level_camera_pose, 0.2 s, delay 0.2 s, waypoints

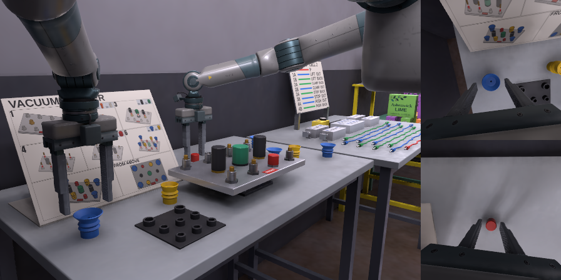R -56 311 1211, 1 100 0, 78 -1 62, 52. L -246 266 651, 0 100 0, 68 0 74, 80. Base. Camera 340, 0 21 98, 100 0 0
R486578553501600500578499562052 L439566413500600500568500574080 B500500500

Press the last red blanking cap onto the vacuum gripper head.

R486580553500600500578500562052
